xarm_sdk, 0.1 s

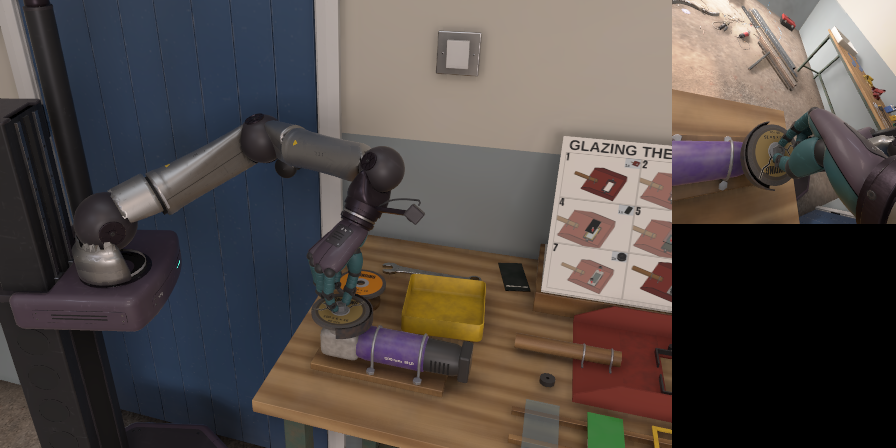R 518 -154 117, 0 0 -100, -70 -71 0, 4, tips 15 33 124, 16 59 125, 6 44 69, -9 40 60, -21 39 55. Base. Camera 577 -1032 735, -6 88 -47, 100 6 -2
arm.set_servo_cartesian([518.0, -154.2, 116.7, 180.0, -0.4, -44.7])
arm.set_gripper_position(35)
arm.move_thumb(15.2, 32.6, 124.1)
arm.move_index(15.8, 59.1, 125.3)
arm.move_middle(6.5, 44.0, 68.8)
arm.move_ring(-9.5, 39.8, 60.1)
arm.move_little(-20.9, 39.3, 54.7)
base.move(0.0, 0.0, 0.0)

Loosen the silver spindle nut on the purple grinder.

arm.set_servo_cartesian([518.0, -154.2, 117.0, 180.0, -0.4, -44.7])
arm.set_gripper_position(0)
arm.move_thumb(17.0, 49.6, 118.4)
arm.move_index(18.6, 42.6, 118.7)
arm.move_middle(6.5, 44.0, 65.3)
arm.move_ring(-9.5, 40.8, 57.7)
arm.move_little(-21.0, 40.3, 52.4)
base.move(0.2, -0.1, 0.0)
